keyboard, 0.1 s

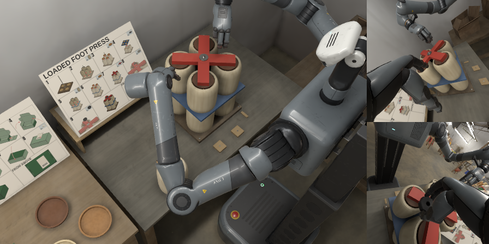R 157 999 1011, 0 100 0, -13 0 -99, 39, tips 17 19 123, 26 75 125, 6 74 124, -13 42 57. L -53 996 762, 8 98 16, -44 17 -88, 96, tips 17 13 122, 29 -106 123, 6 -107 124, -13 -40 66. Base. Camera 1399, 0 84 53, 100 0 0

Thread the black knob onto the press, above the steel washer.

R> x15 B 3 0 1.8
